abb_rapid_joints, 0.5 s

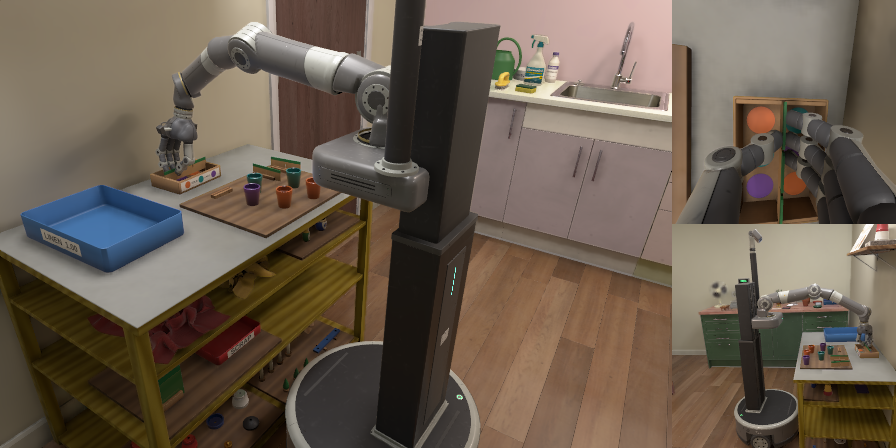R joints -8 74 -25 48 24 71 -45, 831 34 852, 11 21 -97, 99 7 13, 0, tips 0 -12 175, 30 9 178, 0 9 177, -30 9 178. Torso joints 814. Base. Camera -483 980 1433, 51 -73 -45, -82 -58 2
MoveAbsJ [-8.2,74.2,-25.4,47.6,23.6,70.7,-44.7], vmax, fine, tool0;
g_MoveTo 0.0;
Set_thumb [0.0,-12.4,174.9];
Set_index [30.3,9.4,177.5];
Set_middle [0.0,9.1,177.2];
Set_ring [-30.3,8.5,177.9];
Set_torso [813.9];
Set_base [0.0,0.0,0.0];

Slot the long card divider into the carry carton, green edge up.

MoveAbsJ [-7.9,76.0,-24.9,46.7,24.2,69.2,-44.3], vmax, fine, tool0;
Set_thumb [0.0,-1.7,169.9];
Set_index [30.3,3.4,175.2];
Set_middle [0.0,4.0,175.4];
Set_ring [-30.3,3.2,175.1];
